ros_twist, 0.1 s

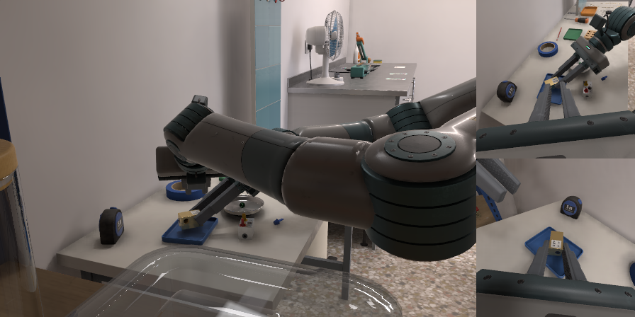R 771 329 38, 45 70 -56, 84 -55 -1, 30. L 709 401 141, 52 -60 -61, -75 -66 0, 21. Camera 164 1031 442, 55 -79 -28, -82 -57 -2

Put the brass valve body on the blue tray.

right_twist: {linear: {x: 0.009, y: -0.001, z: -0.009}, angular: {x: 0.01, y: -0.04, z: 0.03}}
right_gripper: {position: 0.020}
left_twist: {linear: {x: 0.000, y: 0.000, z: 0.000}, angular: {x: 0.00, y: 0.00, z: 0.00}}
left_gripper: {position: 0.021}
